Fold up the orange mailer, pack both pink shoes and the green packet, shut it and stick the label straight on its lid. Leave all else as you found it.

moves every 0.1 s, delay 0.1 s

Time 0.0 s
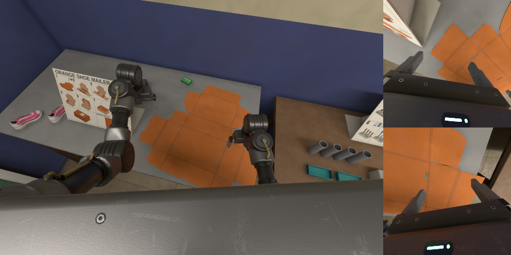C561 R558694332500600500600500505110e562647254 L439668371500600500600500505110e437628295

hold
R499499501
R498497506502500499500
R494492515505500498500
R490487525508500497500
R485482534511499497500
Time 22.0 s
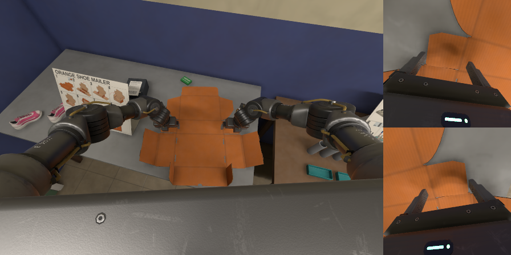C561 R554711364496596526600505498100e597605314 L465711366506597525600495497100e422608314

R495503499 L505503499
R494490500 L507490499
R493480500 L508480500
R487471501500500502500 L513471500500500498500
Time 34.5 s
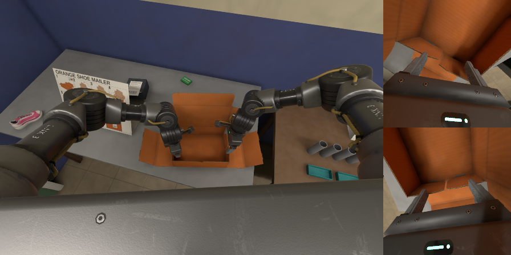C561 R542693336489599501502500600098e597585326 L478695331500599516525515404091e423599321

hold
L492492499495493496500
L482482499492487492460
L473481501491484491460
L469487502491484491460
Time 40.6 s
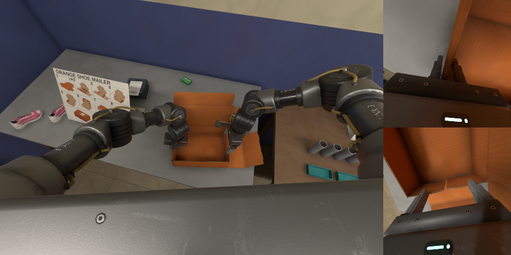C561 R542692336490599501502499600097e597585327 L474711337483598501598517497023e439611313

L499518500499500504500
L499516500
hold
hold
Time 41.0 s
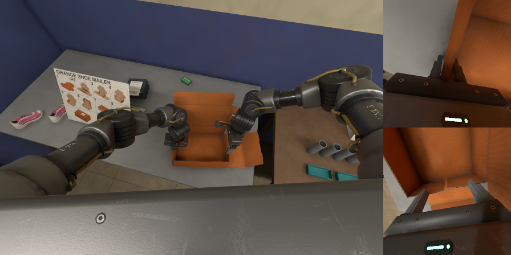C561 R542693336490599501502499600097e597585327 L474713337481598501598519497024e442612313

hold
hold
R508497496496507502500 L500508500
R516488496494514504460 L500503500
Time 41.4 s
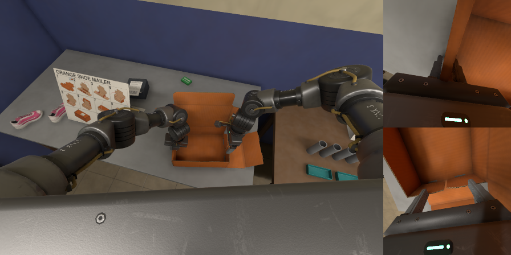C561 R542693336490599501502499600097e597585327 L474713337481598501598519497023e442612313

R522485499494517506460 L500503500
R525487498493516506460
R526494497493516505460
R527499498493516505460
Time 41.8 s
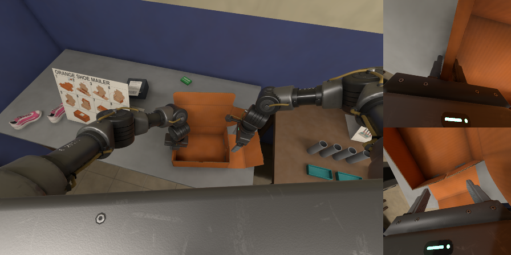C561 R550687334482598494524510597081e609582321 L473712336481598501598519497024e441611312

R528503499494516505460e526498482
R529504500494517505460e524498482 L498504499
R529504499493517505460
R528504499493516505500
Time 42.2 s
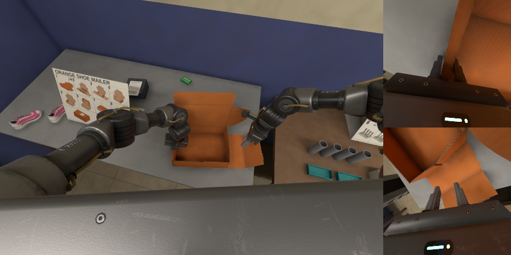C561 R562687333473596491546521586025e621581313 L474712336481598501598519497024e441611312

R528505498494516505500 L498504499
R528505499494516505500
R528505499494516505500
R528504499494516505500
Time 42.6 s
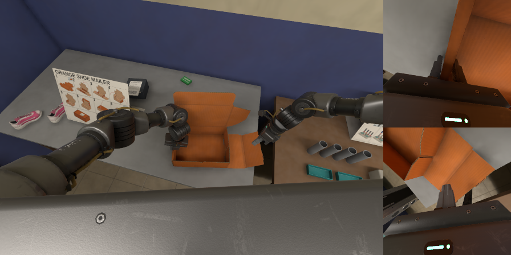C561 R575689332463592489563533570000e629582305 L474712336481598501598519497024e441611312

R527505500494516505500
R527507500493516505500
R525511500493516505500
R521517500494516505500
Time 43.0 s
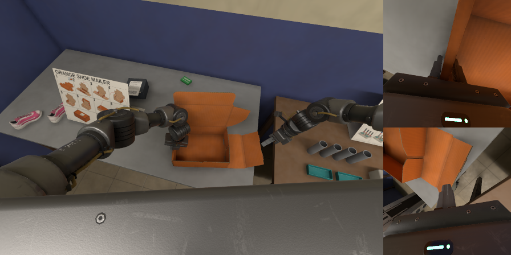C561 R587691332454588490575544550000e634583298 L474712336481598501598519497024e441611312

R516523500494517505500
R510526500494517505500
R503528501494516504500
R497528501493516504500
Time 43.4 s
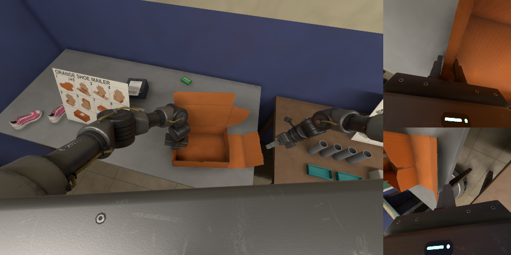C561 R594702332444583495580555522000e631594294 L474712336481598501598519497024e441611312

R488524502494516505500
R480518502495515504500
R474511502496510503500e492511498
R469505502
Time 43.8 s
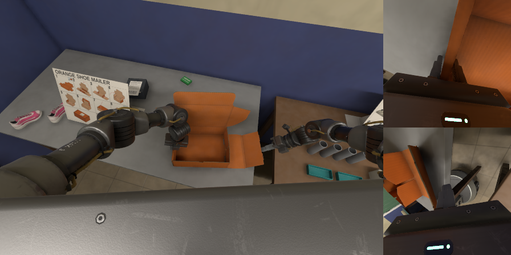C561 R588711332439579501579561499000e625603293 L474712336481598501598519497024e441611312

R460499502
R455493501501500499520
R468482501
R485472501500500500540
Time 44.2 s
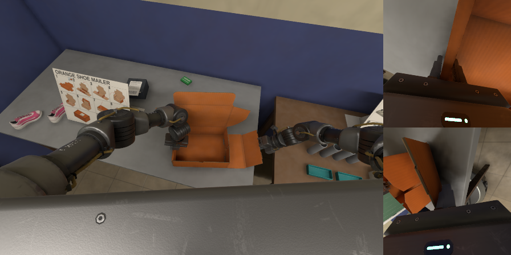C561 R573710333438579502579562498000e625604293 L474712336481598501598520497024e441611312

R484469501500499501531
R477472501500499501539
R470479501e501492506
R467487501500500500515
